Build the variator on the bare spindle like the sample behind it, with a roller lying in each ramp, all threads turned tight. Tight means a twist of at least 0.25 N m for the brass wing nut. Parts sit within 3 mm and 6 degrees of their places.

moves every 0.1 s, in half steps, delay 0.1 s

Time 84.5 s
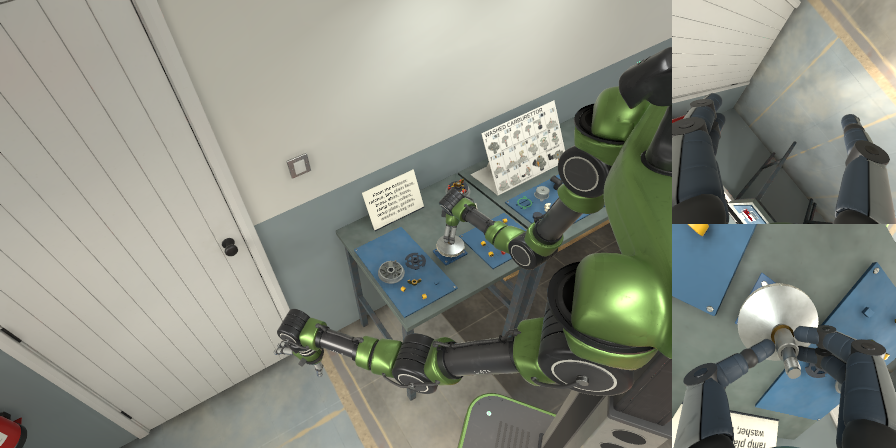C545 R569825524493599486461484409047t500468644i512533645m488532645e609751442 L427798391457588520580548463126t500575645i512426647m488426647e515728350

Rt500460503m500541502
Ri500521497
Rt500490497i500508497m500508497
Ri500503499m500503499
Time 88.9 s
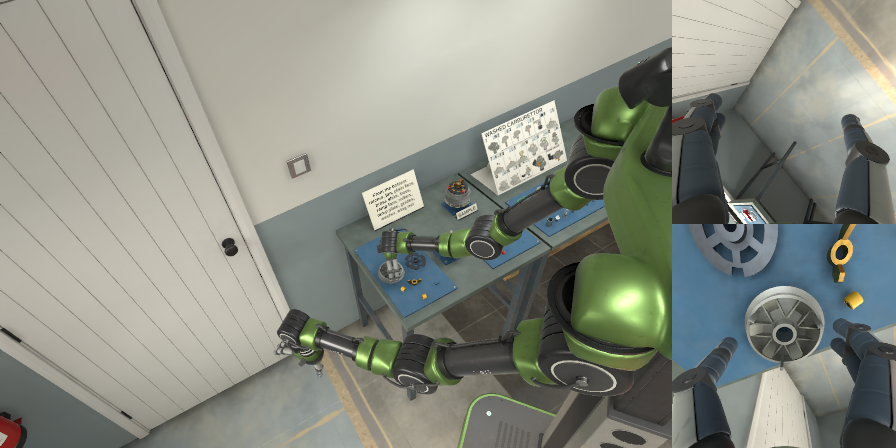C545 R506834502500600500513500401106t500438646i512561647m488560647e575738447 L427798391457588520580548463126t500575645i512426647m488426647e515728350

R501526499
hold
R504504498
hold
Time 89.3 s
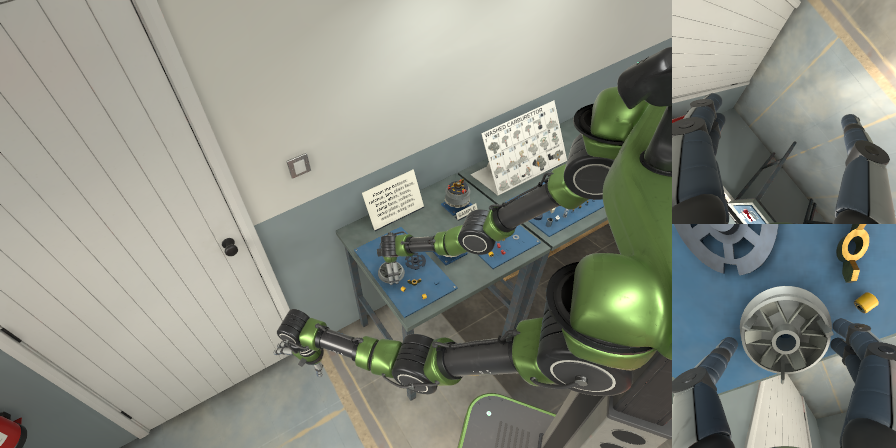C545 R505838502500600500513500401106t500438646i512561647m488560647e572735449 L427799391457588520580548463126t500575645i512426647m488426647e515728350

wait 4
R503496497
hold
hold
hold
R504496498t500504500i500496500m500496500
Rt500505500i500495500m500495500
Rm500495500
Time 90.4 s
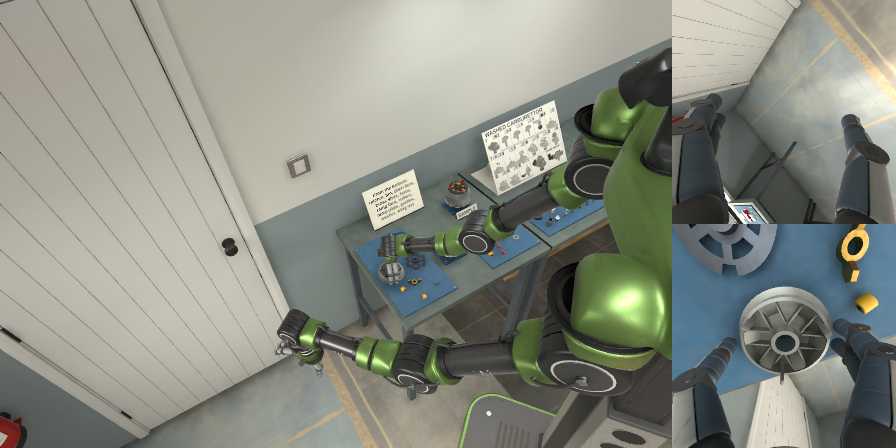C545 R506838502500600500513500401103t500440646i512559647m488559647e572735449 L427798391457588520580548463126t500575645i512426647m488426647e515728350

Rt500505500i500495500m500495500
R503496497t500505500i500495500m500495500
Rt500505500i500495500m500495500
Rt500505500i500495500m500499500
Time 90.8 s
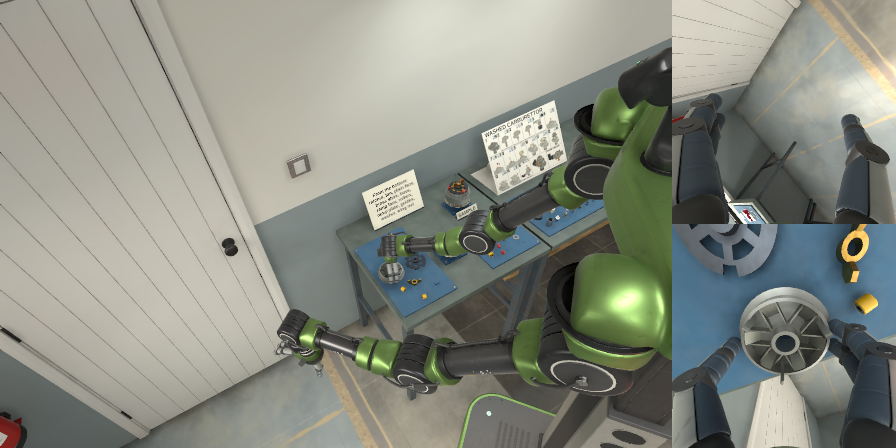C545 R506838502500600500513500401091t500445646i512554647m488554646e572736449 L427798391457588520580548463126t500575645i512426647m488426647e515728350

Rt500501500i500499500m500499500
Rt500505500i500496500m500495500
Rt500511501i500492501m500491501
R503494500t500515500i500489500m500488500
R503482500
R506468500t500515500i500488500m500487500
R520450505
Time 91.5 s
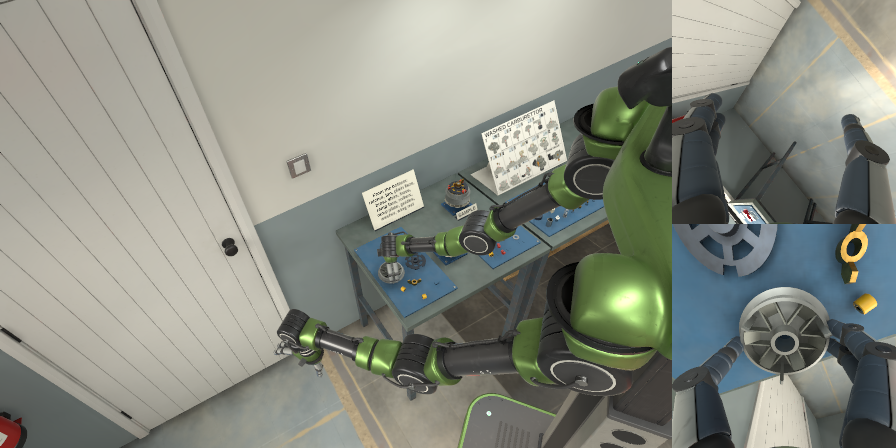C545 R506837502500600500513500401087t500448646i512552647m488552646e574737448 L427799391457588520580548463126t500575645i512426647m488426647e515728350

R539436511
R563428519
R584424526
R595428531
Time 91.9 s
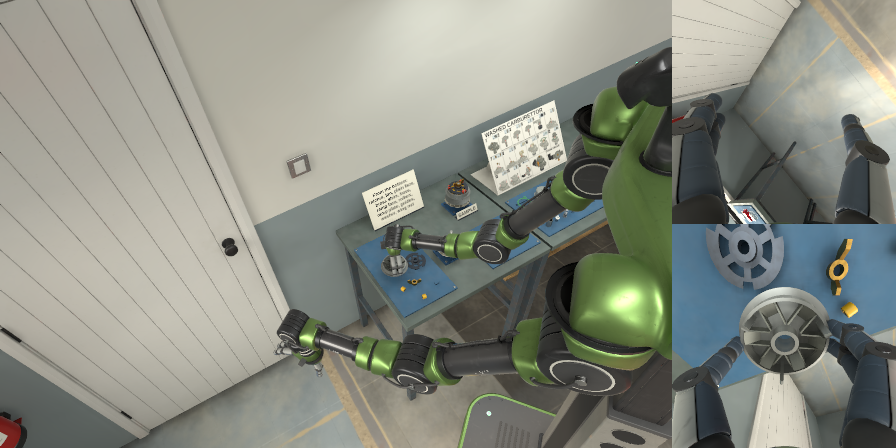C545 R513826505500600500513500401087t500448646i512552647m488552646e589745443 L427798391457588520580548463126t500575645i512426647m488426647e515728350

R598430534
R598432534
R600434533
R597438533
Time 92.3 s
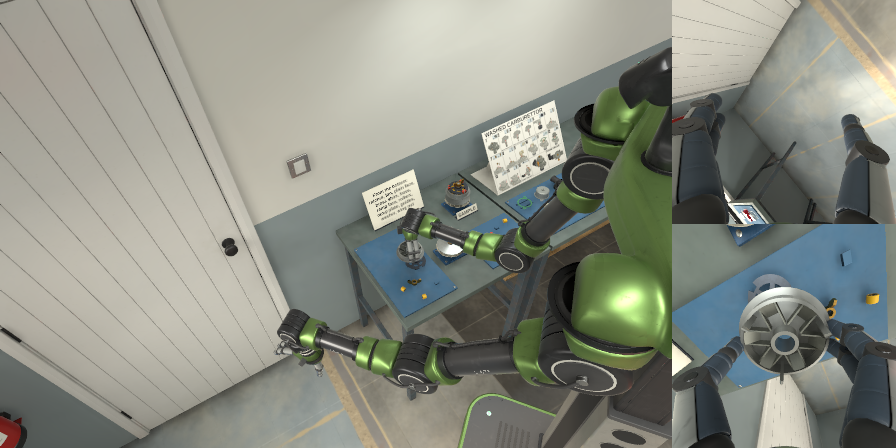C545 R531814511499600500513500401087t500448646i512552647m488552646e602750438 L427798391457588520580548463126t500575645i512426647m488426647e515728350

R594442530
R582450528
R569460522
R549472517
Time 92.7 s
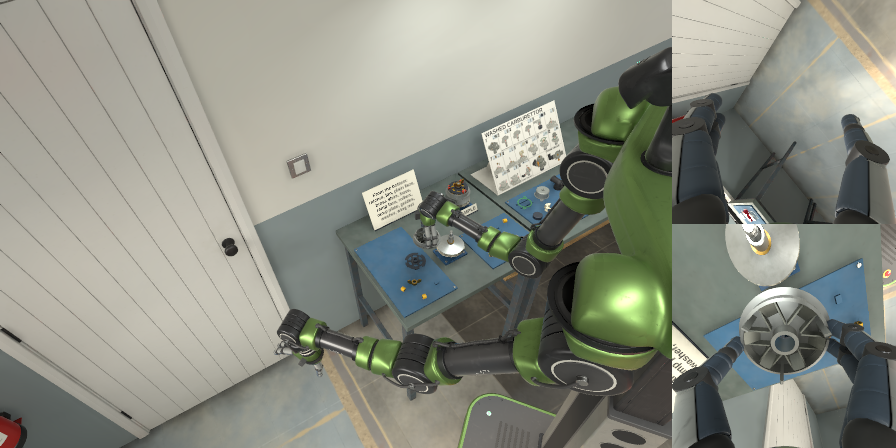C545 R547805517499600500513500401087t500448646i512552647m488552646e609752435 L427798391457588520580548463126t500575645i512426647m488426647e515728350

R533482508
R516488503
R507492501
hold
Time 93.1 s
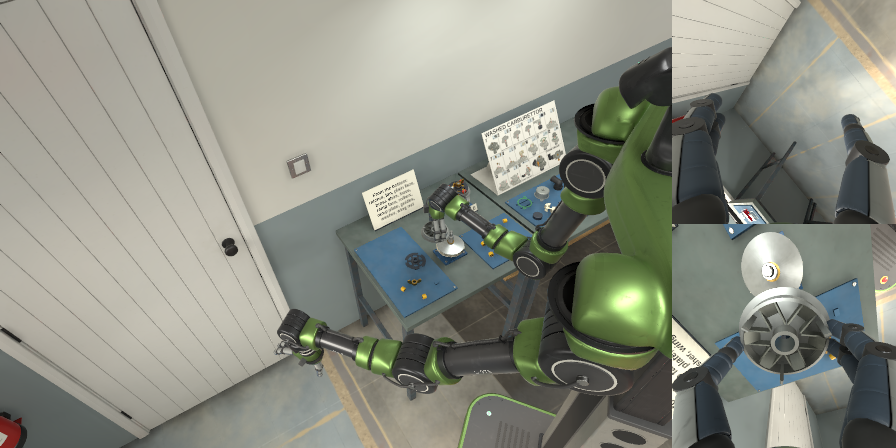C545 R552802519500600500513500401087t500448646i512552647m488552646e610752435 L427798391457588520580548463126t500575645i512426647m488426647e515728350

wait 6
R500498497
hold
hold
hold
